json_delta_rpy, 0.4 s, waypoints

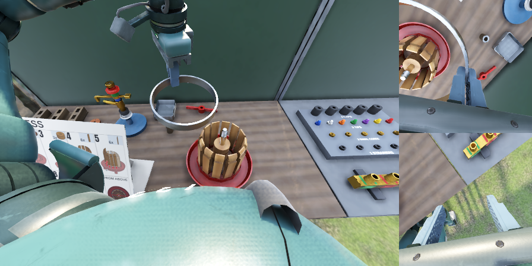R 338 -392 311, 27 0 -96, 0 -100 0, 66. L 395 216 335, 11 12 -99, 67 72 16, 4. Base. Head 22 50. Camera 101 28 535, 59 24 -77, 37 -93 0

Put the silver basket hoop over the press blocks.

{"right": {"position": {"x": -0.1, "y": 0.5, "z": 0.5}, "rotation": {"roll": -0.1, "pitch": 0.0, "yaw": 0.0}}, "left": {"position": {"x": -0.5, "y": 0.5, "z": 1.0}, "rotation": {"roll": -0.4, "pitch": 0.4, "yaw": -0.1}, "grip": 0.00}, "base": {"forward": 14.1, "left": -48.5, "turn_left": -4.5}, "head": {"pan": -0.1, "tilt": -0.1}}
